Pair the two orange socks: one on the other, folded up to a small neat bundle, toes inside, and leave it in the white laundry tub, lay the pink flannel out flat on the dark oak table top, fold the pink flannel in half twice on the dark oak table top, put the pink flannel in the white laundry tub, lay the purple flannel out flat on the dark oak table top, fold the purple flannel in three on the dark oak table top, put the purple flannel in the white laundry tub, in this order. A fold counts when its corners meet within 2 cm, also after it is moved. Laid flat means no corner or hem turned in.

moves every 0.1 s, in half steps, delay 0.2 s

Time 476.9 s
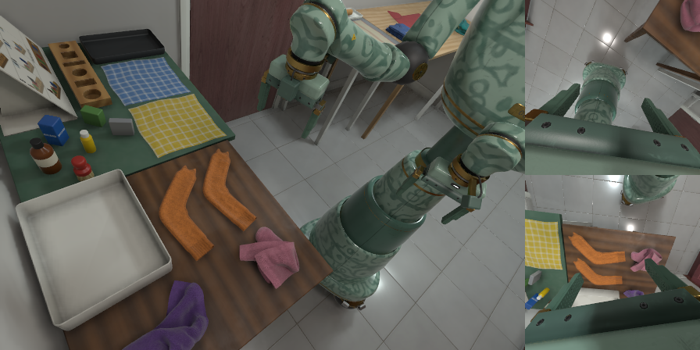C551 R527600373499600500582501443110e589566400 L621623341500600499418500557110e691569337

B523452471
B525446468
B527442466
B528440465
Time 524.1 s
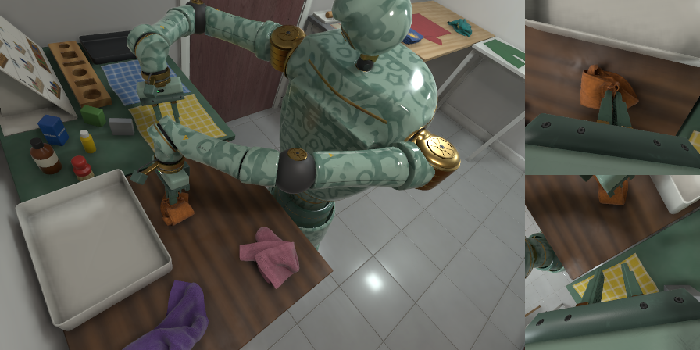C551 R459645399520595477406511467032e467604482 L470671353503598482441516579004e536603339

L503500499
hold
hold
L501498498
hold
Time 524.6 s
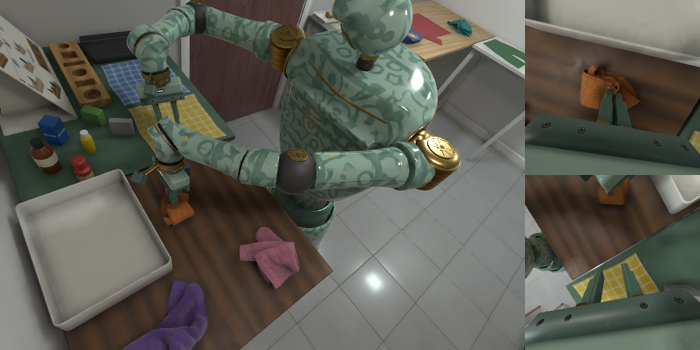C551 R459645399520595477406511467032e467604482 L470671353503598482441516579004e536603339

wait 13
R500498500500500500540 L500498504503500502526
R500498500500500500540 L495496509507500504500
R503500499500500500540 L485494517508500507500
R502500501500500500535 L477490526507500511500
L477476531506502513500e499498502
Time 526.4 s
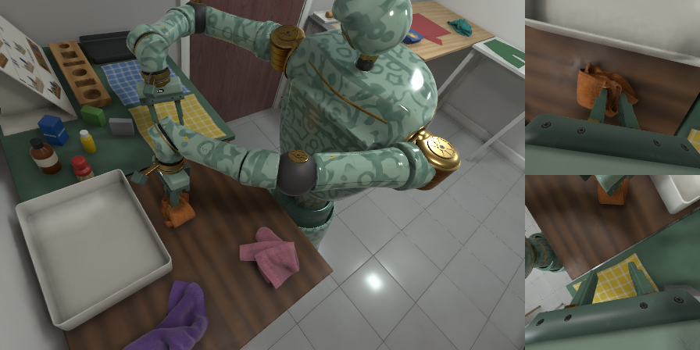C551 R459645399520595477406511467072e467604482 L469670354501599485440513579030e536603338

R501498498 L481462524506502510500e502502497
R504498489499498502500 L500448504506502506500e502492473
R506500478501496505500 L519442483505502499500
R513502459505492508500 L546448458505502496500
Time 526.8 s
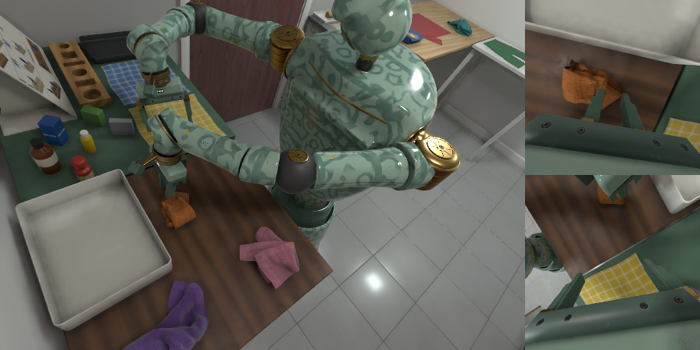C551 R459645399520595477406512467105e467604482 L465666359494599489440505580030e536603339

R517504440507486509500 L567458438506504494500
R520506428507484511500 L583466424507506492500
R522508424507484511500 L589470420508506491500
R522506424507484511500 L592470420508506491500
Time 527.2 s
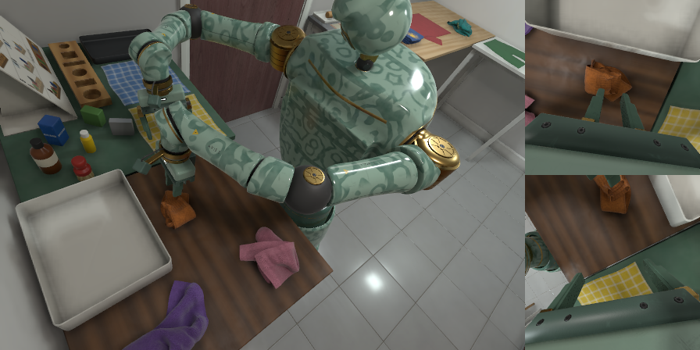C551 R462646389516597481409507460105e462606468 L475654349495600494443503582030e544597315

R520506423507484511500 L592472420508504491500
R520508423507484511500 L590472419508504491500
R520508423508484510500 L590472419508506491500
R520506423508484510500 L592472420506506490500
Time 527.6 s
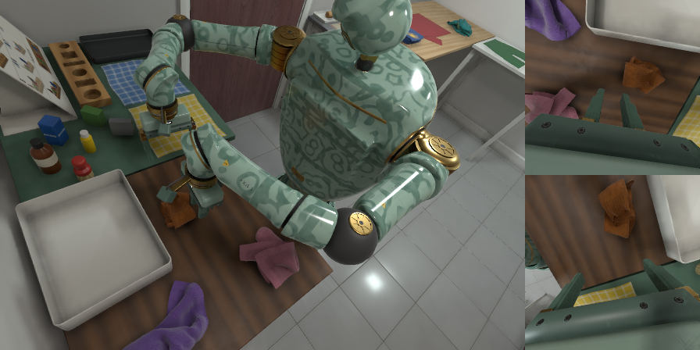C551 R466648372510599489413503450105e459605448 L494648332500600499446500584030e560593295

R522506424508484510500 L590472419506506490500
R521506426507484509500 L587474424508506491500
R518506431507484509500 L581476430507506492500e585494460
R514502450506488506500 L562480446504504493500e562498474
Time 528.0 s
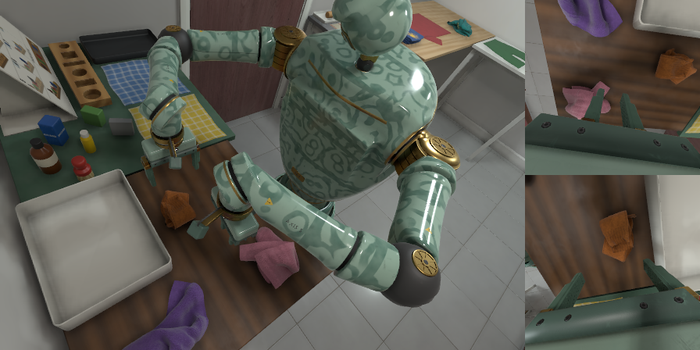C551 R471649355504600497420501440105e461603427 L513642315505600504450499586030e579590282

R510500468502492504500 L541488466503502495500
R504500486 L521494485
hold
L502500501501500498500
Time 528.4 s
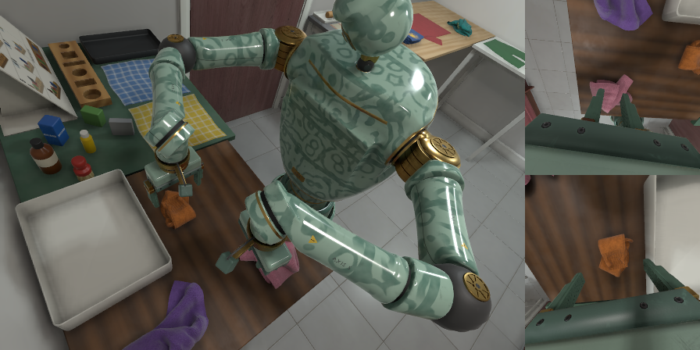C551 R474650345500600501425501434105e464601417 L525639305508599508452497588030e589590278

hold
hold
hold
hold
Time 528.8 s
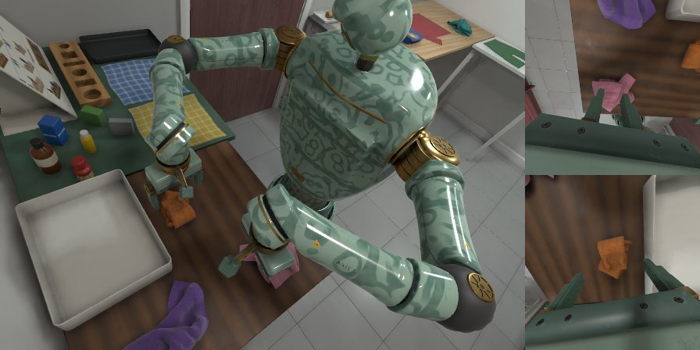C551 R474650345500600500425500434105e464601417 L525639305509599508452497588030e589590278

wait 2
R504506498497500498500
R507516492491500492500
R511532486483502485500
R513546482479502481500
R516554481479500481500e506570522
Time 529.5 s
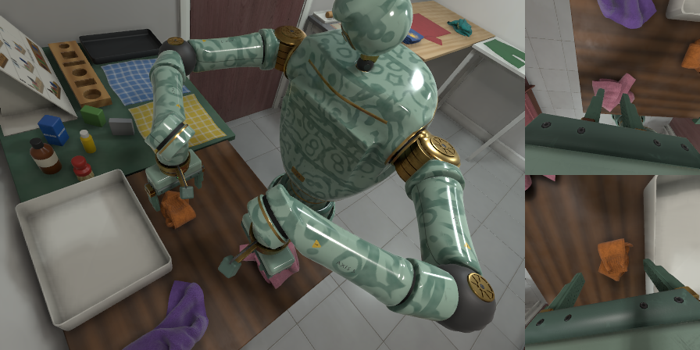C551 R475653344505600496425500434105e464606419 L525639305509599508452497588030e589590278

R514558485481500484500
R510560492
R507558497495500497500
R509548501
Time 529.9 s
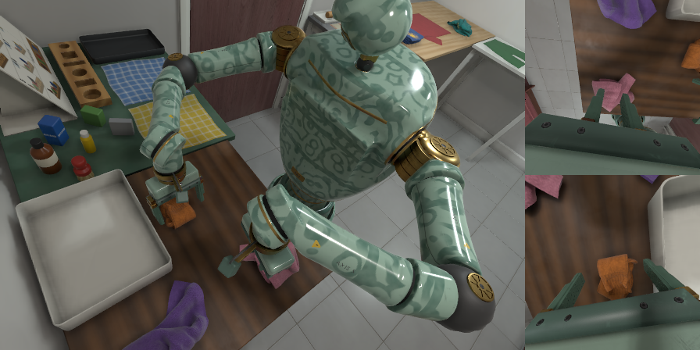C551 R477663341516597483425501434105e465617423 L525639305509599508452497588030e589590278

R510536506
R510520506
R508508507
R508508507
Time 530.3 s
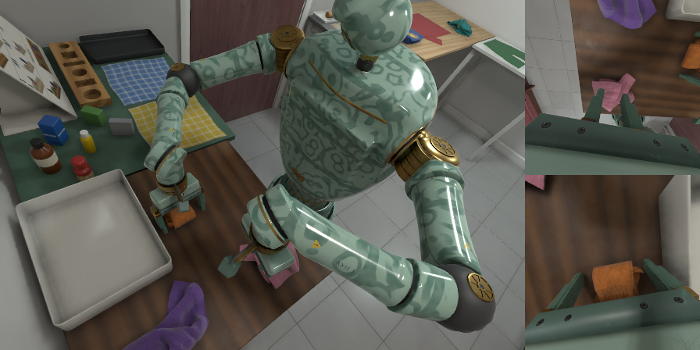C551 R479674340518597481425501434106e467623424 L525639305509599508452497588030e589590278

hold
hold
R507506504505500496460
R507506504505500496460
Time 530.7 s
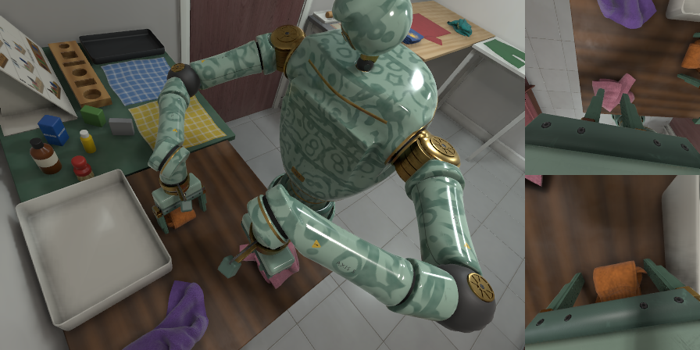C551 R479674341516596479425498434106e466624425 L525639305509599508452497588030e589590278

R509506505505500496460
R509504508505500496473
hold
R505504503502500497500
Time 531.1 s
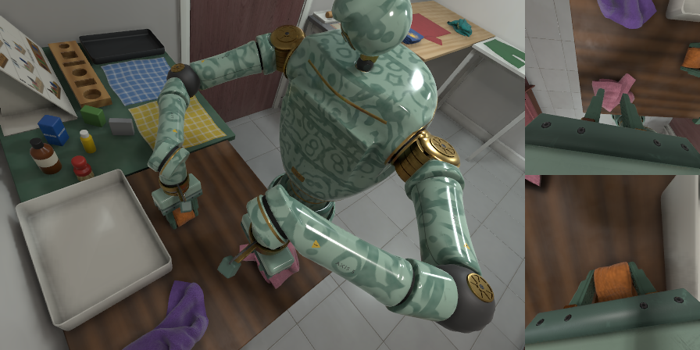C551 R479674341516597480425499434043e466624425 L525639305509599508452497588030e589590278

R505504503
R505504503501500498497
R505504503501500498508
hold
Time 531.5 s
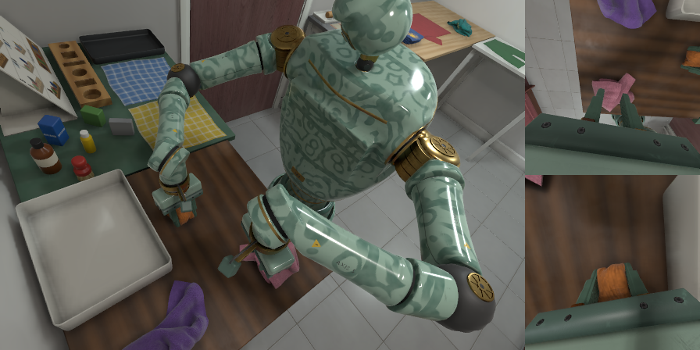C551 R479674341517597480425499434040e466624425 L525639305509599508452497588030e589590278

hold
hold
R500500500500500500500
hold
hold
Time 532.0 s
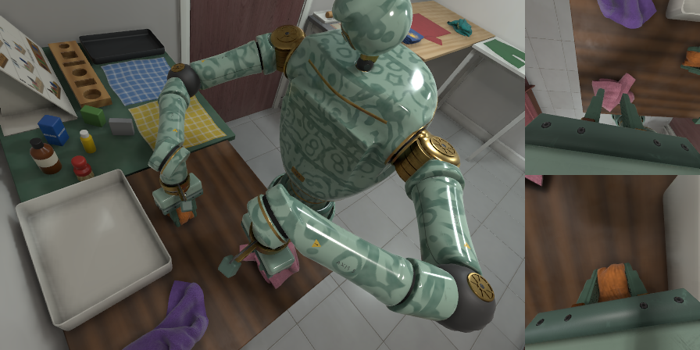C551 R479674341516597480424499434040e466624425 L525639305509599508452497588030e589590278

hold
hold
R502498501500500500540
R502498501500500500540
R500498500500500500540
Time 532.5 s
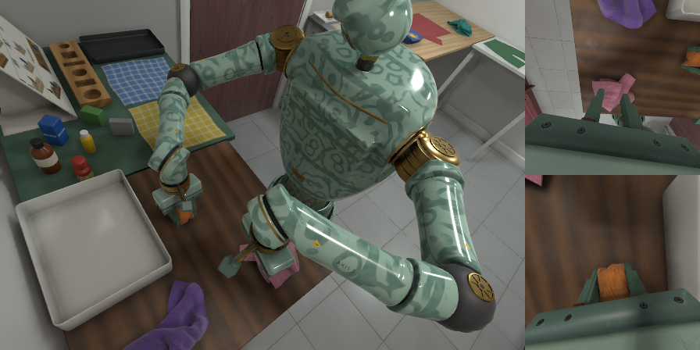C551 R479674341516597480424499434040e466624425 L525639305509599508452497588030e589590278

R500500500500500500520
R500500500
hold
hold
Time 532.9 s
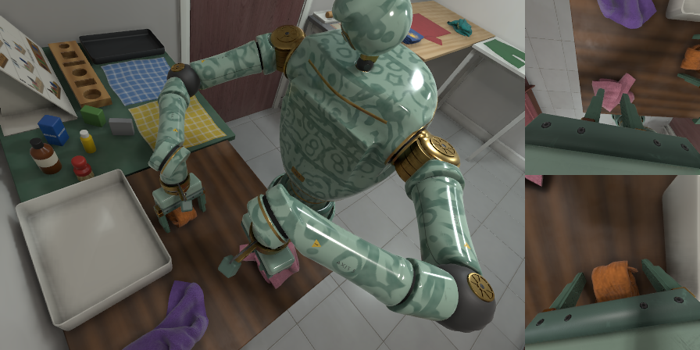C551 R479674341516597479424499434100e466624425 L525639305509599508452497588030e589590278

R502498501
hold
R500496500
R499496502
R495496509
R490498517
R483500525
R481502528
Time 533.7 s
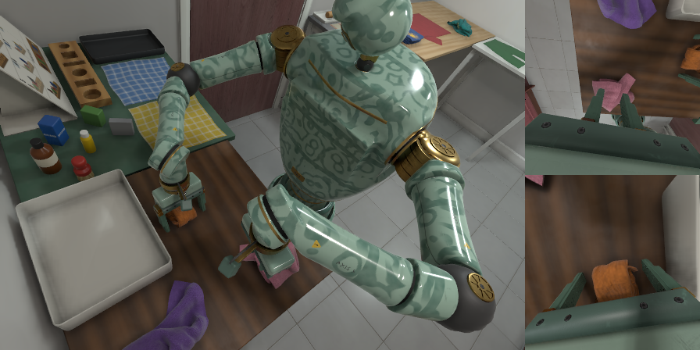C551 R478674342516597480424499434100e466623427 L525639305509599508452497588030e589590278

R483500525
R490500517
R495500509
R500500504
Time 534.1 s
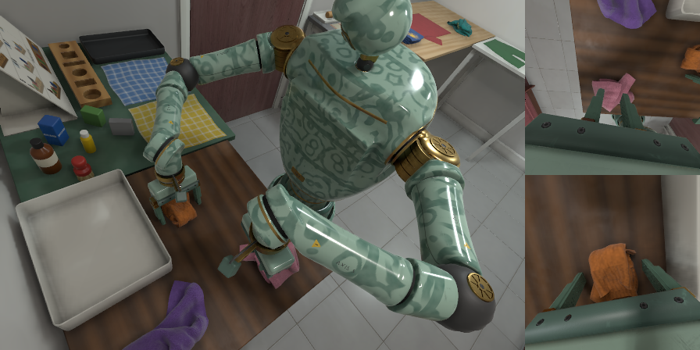C551 R474674347516597479424498434100e464623432 L525639305509599508452497588030e589590278

hold
hold
R502500501501500498460
R503502502500500500460
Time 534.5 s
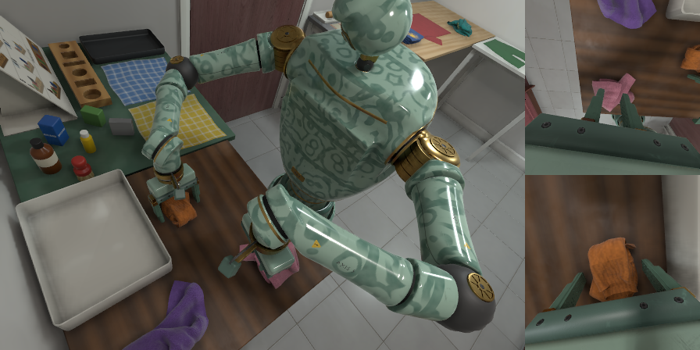C551 R474674348516597479424499434100e464623432 L525639305509599508452497588030e589590278

R503502502500500500460
R502500501500500500490
R502500501500500500490
R502500501500500500490
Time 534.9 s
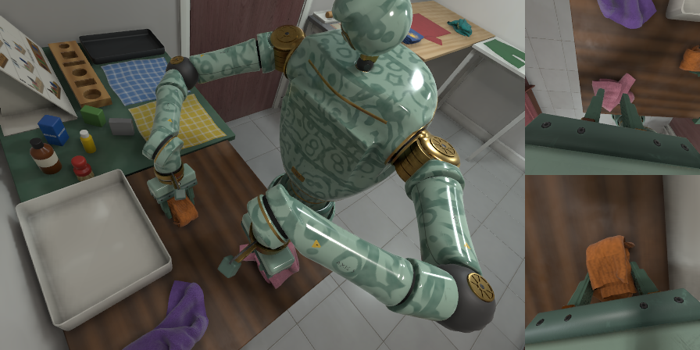C551 R474674348516597480424499434059e464623432 L525639305509599508452497588030e589590278

R502500501500500500490
R502500501500500500490
R500500500500500500490
R500500500500500500490
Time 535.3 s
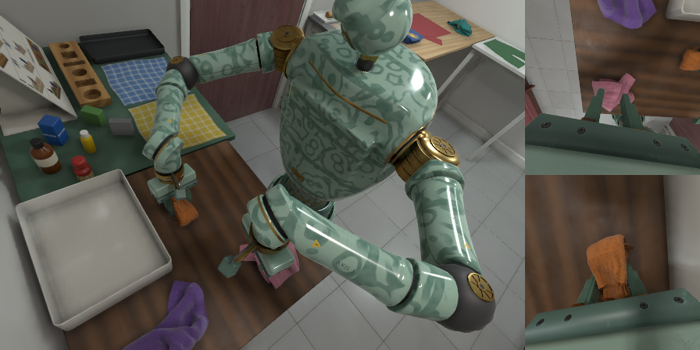C551 R474674348516597479424499434039e464623432 L525639305509599508452497588030e589590278

R500500500500500500490
R502500501500500500490
R502500501500500500490
R500500500500500500490
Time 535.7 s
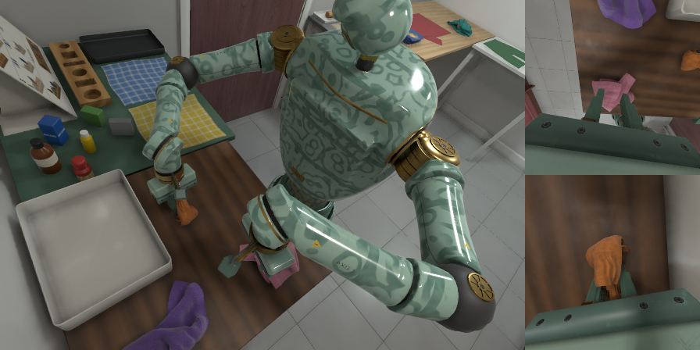C551 R474675348516597480424499434021e464623432 L525639305509599508452497588030e589590278

R500500500500500500492
R500500500500500500492
R500500500500500500493
R500500500500500500493
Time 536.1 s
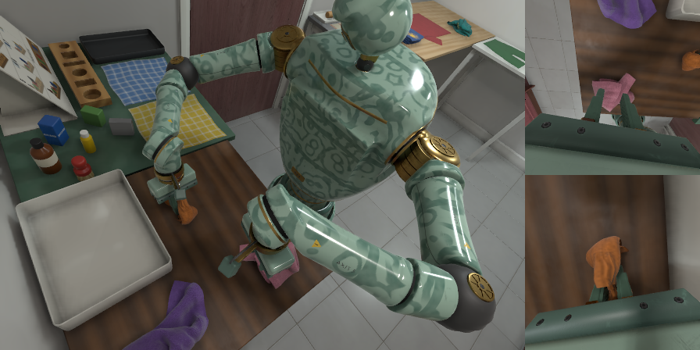C551 R474674348516597480425499434013e464623432 L525639305509599508452497588030e589590278

R502500501500500500493
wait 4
R497486501501506498500
R494468499501512498500
R488444497504522498500
R481426493507530497500
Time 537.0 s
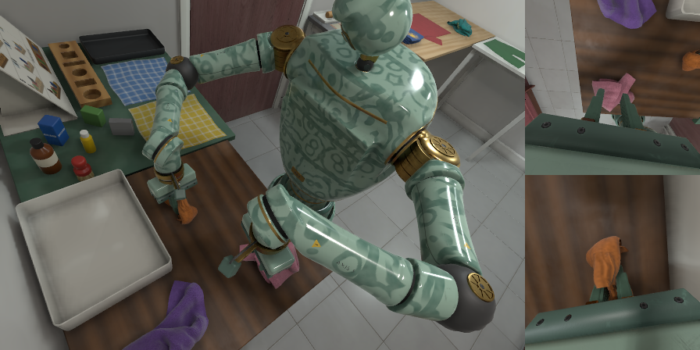C551 R474673348517597480423500437013e464622432 L525639305509599508452497588030e589590278

R468424490507540500500
R453432486509548505500
R436450483509556512500
R426464479508562518500
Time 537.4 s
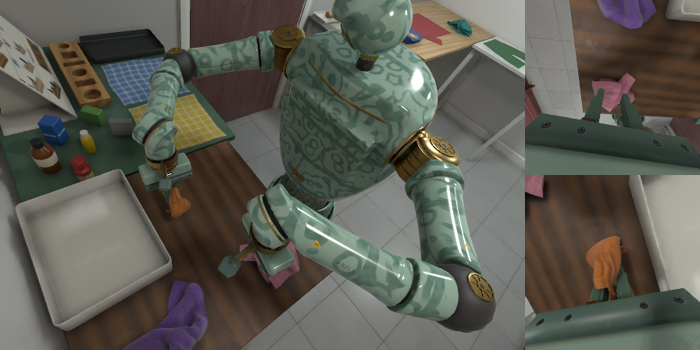C551 R470660347514597480412503453013e462615431 L525639305509599508452497588030e589590278

R420472478505564524500e504480470
R416474478500564523500
R411482477494566522500
R405490476488564521500e507484476
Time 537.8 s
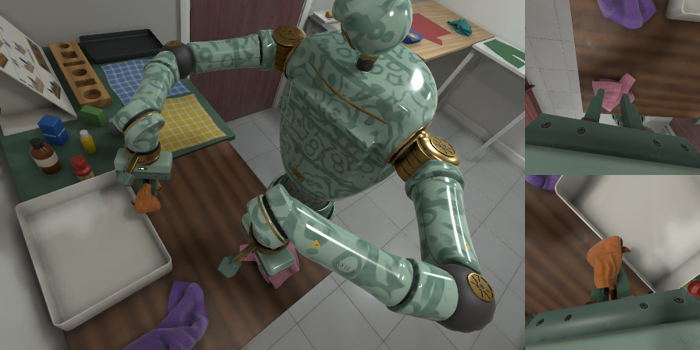C551 R453650342493598482400493502013e463608423 L525639305509599508452497588030e589590278

R398504472479562515500e506488478
R392514470472560511500e508500479
R390520469468558511500e511512474
R394522472466554510500
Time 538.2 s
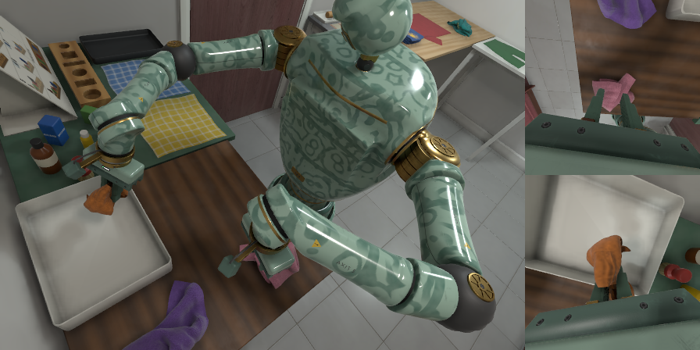C551 R435649337477595480411487543013e464605419 L525638305509599508452497588030e589590278

R412530476470542508500
R436540483478528506500
R459550490485516505500
R478558494492506505500
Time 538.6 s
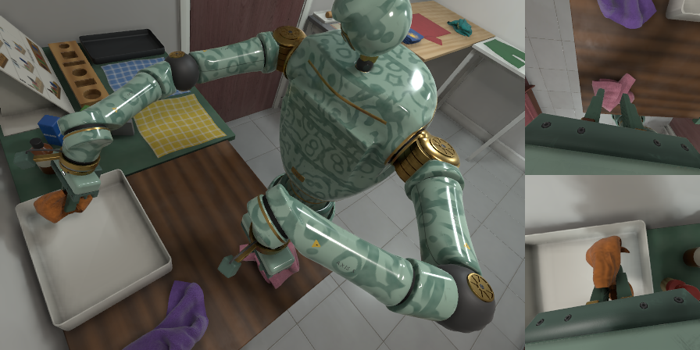C551 R412655331463588470435499576012e469610409 L525639305509599508452497588030e589590278

R486558496495500504500
R489554498497500505500
R494540499
R497524498
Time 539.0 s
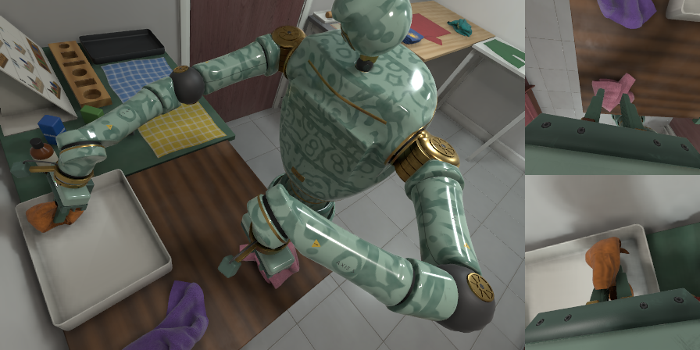C551 R406667329460586467439502579012e473615405 L525639305509599508452497588030e589590278

R500512500499500502500
hold
hold
hold
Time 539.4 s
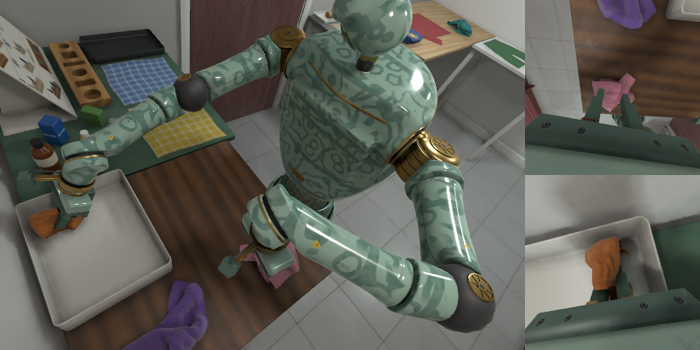C551 R406672329458585467439501579012e474617404 L525639305509599508452497588030e589590278

hold
R500500500500500500540 L500504504500498500500
R500500500498500499540 L498510511497496501500
R501500498497500501540 L497520517497494501500
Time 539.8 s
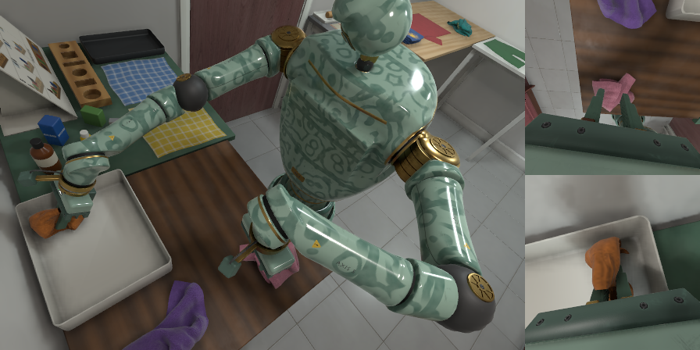C551 R406672329458585466439501579026e474617404 L525639305509599508451497587030e589590278

R504498498498500503521 L496528523496490502500
R504496498498500503500 L495534527495490501500
R504492500498502503500 L494534529495490501500
R508476502 L494536529495488501500
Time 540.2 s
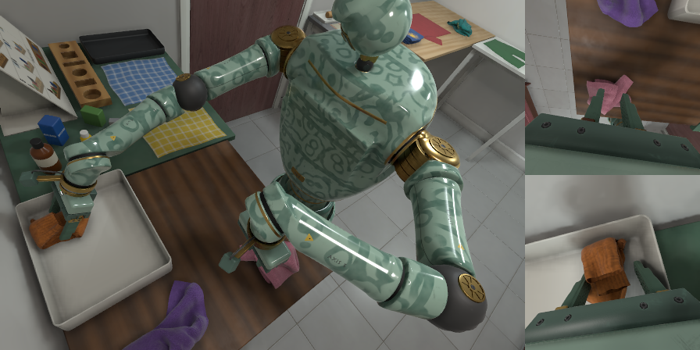C551 R406672329458584465439502579074e474617405 L524644309508600506447499585030e588592279

R512458507500500500500e477480531 L495536527495488501500
R516438512502498497500 L495534527496488502500
R522426518503498495500 L494534529495488504500
R531426526507490492500 L494536529493488503500
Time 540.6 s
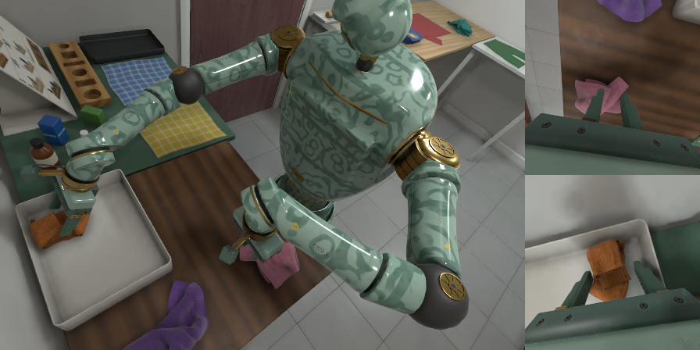C551 R408663330457583465439502579074e469614412 L522653316506600502439502579030e583595280

R541434536511478490500 L494536526495488501500
R556444547514462485500 L495534527496488502500
R567452556514450480500 L496534526495490504500
R574456560511442481500 L497530521496492502500
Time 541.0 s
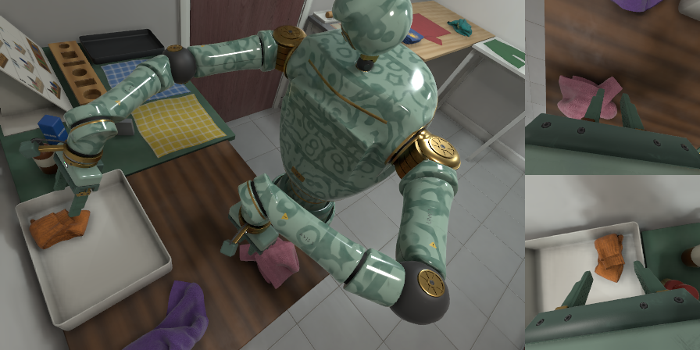C551 R417649337467588465427500569074e462607424 L521661321505600499432504573030e579599282

R575460561508440479500 L496528514499494502500
R575460561503438479500e491490567 L498524508
R577460562498438480500 L501522503
R579468563491440483500 L502520501
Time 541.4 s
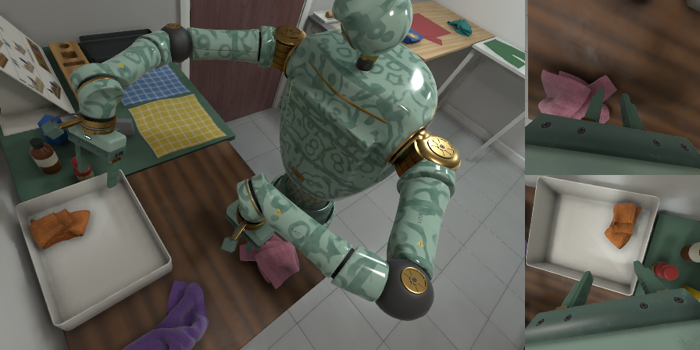C551 R432641350494593463406506532074e459602439 L520667325503600497429504570030e576603284

R580476564483442485500 L502520501e501520503
R583484564475444487500 L500520500e501522503
R583490564467446489500 L500520500
R585492565463448492500 L502520501
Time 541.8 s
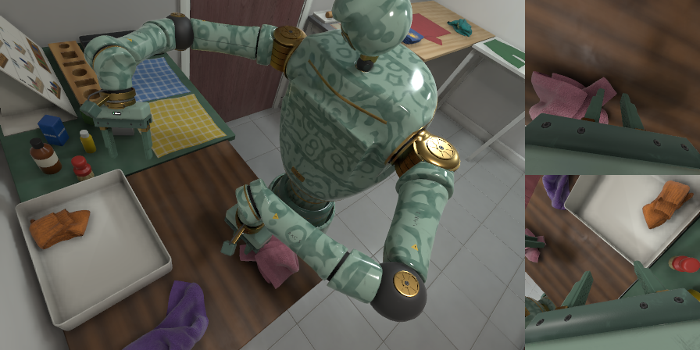C551 R449636364518588456402515489074e459604456 L520672325503600497429504570030e576607284

R585492565460450493500 L502520501
R581492563459454494500 L500520500
R575492558461460495500 L500518500
R556494543469470498500 L500514500
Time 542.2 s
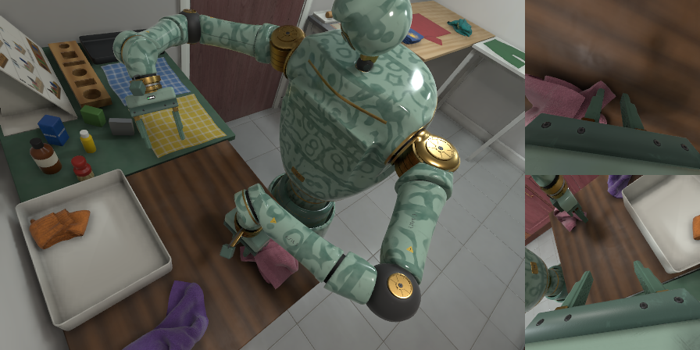C551 R466635378538574445413509452074e465609477 L520677325503600497429504570030e577610284

R537494527478482498500 L502510501500500500497
R518498513489490498500 L500510500500500500500
R505500503497496498500
hold
